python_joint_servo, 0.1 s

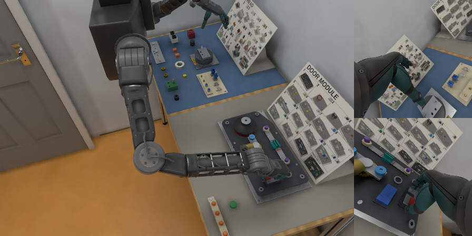R joints -4 64 -6 89 71 -44 -13, 506 -525 62, 0 -1 -100, 98 18 0, 50, tips 15 13 124, 23 77 125, 6 77 125, -10 42 56. L joints 5 42 -2 142 41 -95 25, 418 251 254, 0 -1 -100, -98 20 -1, 96, tips 15 12 123, 21 -106 124, 4 -106 125, -13 -107 122. Torso joints 467. Base. Camera 161 -1026 1097, 0 64 -77, 99 -10 -8
right.servo_j([-0.072, 1.112, -0.101, 1.552, 1.232, -0.761, -0.221])
right.gripper.move(0.050)
right.move_thumb(0.015, 0.013, 0.124)
right.move_index(0.023, 0.077, 0.125)
right.move_middle(0.006, 0.077, 0.125)
right.move_ring(-0.010, 0.042, 0.056)
left.servo_j([0.094, 0.738, -0.030, 2.471, 0.707, -1.665, 0.438])
left.gripper.move(0.096)
left.move_thumb(0.015, 0.012, 0.123)
left.move_index(0.021, -0.106, 0.124)
left.move_middle(0.004, -0.106, 0.125)
left.move_ring(-0.013, -0.107, 0.122)
torso.move(0.467)
base.move(0.000, 0.000, 0.000)

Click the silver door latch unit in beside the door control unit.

right.servo_j([-0.081, 1.096, -0.112, 1.534, 1.225, -0.744, -0.235])
right.gripper.move(0.035)
right.move_thumb(0.018, 0.055, 0.111)
right.move_index(0.022, 0.058, 0.121)
right.move_middle(0.005, 0.058, 0.120)
right.move_ring(-0.010, 0.043, 0.056)
left.servo_j([0.094, 0.740, -0.025, 2.474, 0.711, -1.669, 0.438])
torso.move(0.466)
